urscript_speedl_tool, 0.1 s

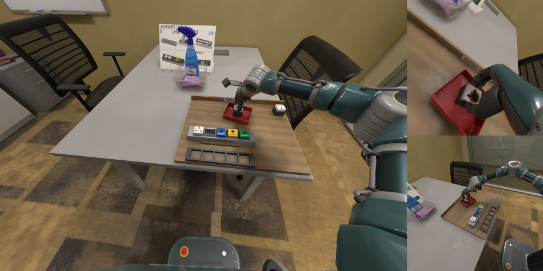R 173 423 548, -1 100 0, 8 0 100, 34, tips 15 22 124, 24 71 126, 6 71 125, -10 42 56, -22 42 51. Camera 491, 0 76 65, 100 0 0

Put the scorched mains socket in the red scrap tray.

speedl(in_tool([0.001, 0.001, -0.013, 0.00, 0.00, 0.00]), a=5)
rq_move(181)
set_thumb([-0.003, -0.166, 0.038])
set_index([0.010, 0.086, 0.020])
set_middle([-0.003, 0.077, 0.031])
set_ring([0.000, 0.000, 0.000])
set_little([0.000, 0.000, 0.000])
